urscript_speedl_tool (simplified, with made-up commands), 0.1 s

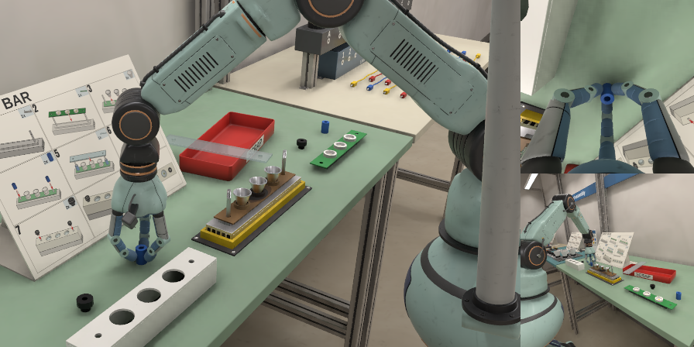R -175 622 922, 0 100 0, -87 0 50, 17, tips 0 -16 146, 14 7 146, -15 8 147. Base. Camera 647, 2 45 89, 100 -5 0

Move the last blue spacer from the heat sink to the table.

speedl(in_tool([0.000, 0.000, 0.000, 0.00, 0.00, 0.00]), a=5)
rq_move(203)
set_thumb([0.000, -0.044, -0.007])
set_index([0.032, 0.022, 0.000])
set_middle([-0.037, 0.024, -0.005])
set_base([0.000, 0.000, 0.00])
